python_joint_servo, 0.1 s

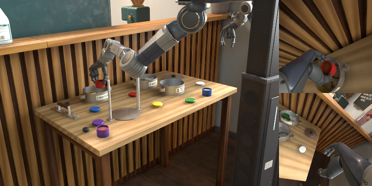R joints 77 42 -54 125 45 -103 10, 401 -319 256, 0 0 -100, 100 0 0, 53, tips 15 13 124, 24 81 125, 6 81 125, -10 40 66, -22 39 59. L joints 43 53 -61 60 24 -61 36, 646 378 93, 0 0 -100, -90 -43 0, 45, tips 15 -18 124, 24 -78 125, 6 -78 125, -10 -42 56, -22 -42 51. Torso joints 622. Base. Camera -805 948 579, 82 -46 -34, -50 -87 -2
right.servo_j([1.343, 0.728, -0.940, 2.190, 0.790, -1.793, 0.179])
right.gripper.move(0.053)
right.move_thumb(0.015, 0.013, 0.124)
right.move_index(0.024, 0.081, 0.125)
right.move_middle(0.006, 0.081, 0.125)
right.move_ring(-0.010, 0.040, 0.066)
right.move_little(-0.022, 0.039, 0.059)
left.servo_j([0.759, 0.930, -1.056, 1.043, 0.411, -1.064, 0.622])
left.gripper.move(0.045)
left.move_thumb(0.015, -0.018, 0.124)
left.move_index(0.024, -0.078, 0.125)
left.move_middle(0.006, -0.078, 0.125)
left.move_ring(-0.010, -0.042, 0.056)
left.move_little(-0.022, -0.042, 0.051)
torso.move(0.622)
base.move(0.000, 0.000, 0.000)

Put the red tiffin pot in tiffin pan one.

right.move_middle(0.006, 0.080, 0.125)
left.servo_j([0.742, 0.891, -1.060, 0.983, 0.378, -0.987, 0.631])
left.gripper.move(0.030)
left.move_thumb(0.016, -0.034, 0.121)
left.move_index(0.023, -0.068, 0.124)
left.move_middle(0.006, -0.070, 0.123)
